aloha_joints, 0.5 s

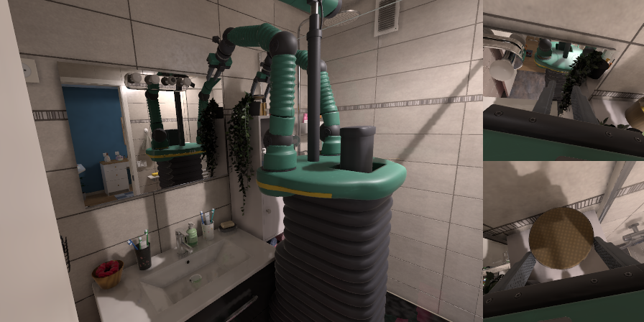R joints -7 7 -8 62 -1 80 3, 545 -209 845, 53 -4 -85, -7 -100 0, 108. L joints -7 -14 -3 87 8 44 -9, 539 145 925, 87 -16 -47, -18 -98 1, 30. Torso joints 992. Base. Camera -460 830 694, 75 -64 -18, -66 -75 -5
[-0.124, -0.236, -0.059, 1.524, 0.134, 0.773, -0.155, 0.27, -0.115, 0.115, -0.141, 1.080, -0.010, 1.391, 0.053, 0.98, 0.992, 0.000, 0.000, 0.000]

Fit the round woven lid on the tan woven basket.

[-0.124, -0.235, -0.058, 1.524, 0.134, 0.773, -0.154, 0.27, -0.118, 0.094, -0.140, 1.141, -0.016, 1.334, 0.057, 0.94, 0.992, 0.000, 0.000, 0.000]
